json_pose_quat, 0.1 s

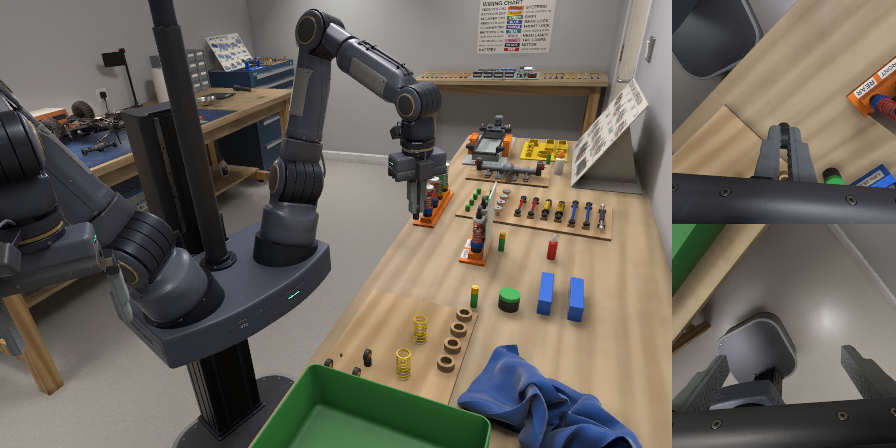R 310 -379 255, 0 1 -100, -39 -92 -1, 110. L 357 282 175, 0 -1 -100, 50 86 -1, 7. Base. Camera 854 -449 589, -64 62 -45, 72 69 -7
{"right": {"position": [0.310, -0.379, 0.255], "rotation": [0.004, -0.980, 0.197, 0.000], "gripper": 0.110}, "left": {"position": [0.357, 0.282, 0.175], "rotation": [0.000, -0.261, -0.965, 0.004], "gripper": 0.007}, "base": [0.000, 0.000, 0.000]}

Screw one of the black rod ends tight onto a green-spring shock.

{"left": {"position": [0.342, 0.332, 0.175], "rotation": [-0.002, -0.201, -0.980, 0.000], "gripper": 0.000}}
